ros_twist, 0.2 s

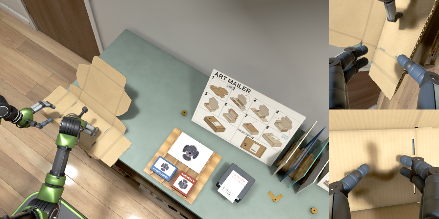R 583 -30 826, 38 -16 -91, -6 -99 14, 54, tips 0 -36 146, 12 35 146, -12 35 146. L 511 124 906, 76 -29 -59, -65 -19 -74, 51, tips 0 32 146, 12 -36 147, -12 -36 147. Base. Camera 306 -663 2207, 36 26 -90, 58 -82 0

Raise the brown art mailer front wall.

right_twist: {linear: {x: 0.000, y: 0.000, z: 0.000}, angular: {x: 0.00, y: 0.00, z: 0.00}}
right_gripper: {position: 0.063}
right_thumb: {thumb_x: 0.000, thumb_y: 0.000, thumb_z: 0.000}
right_index: {index_x: 0.000, index_y: 0.000, index_z: 0.000}
right_middle: {middle_x: 0.000, middle_y: 0.000, middle_z: 0.000}
left_twist: {linear: {x: -0.021, y: 0.066, z: 0.029}, angular: {x: -0.40, y: 0.31, z: 0.49}}
left_gripper: {position: 0.054}
left_thumb: {thumb_x: 0.000, thumb_y: 0.013, thumb_z: 0.001}
left_index: {index_x: 0.000, index_y: 0.000, index_z: 0.000}
left_middle: {middle_x: 0.000, middle_y: 0.000, middle_z: 0.000}
cmd_vel: {linear: {x: 0.000, y: 0.000}, angular: {z: 0.00}}
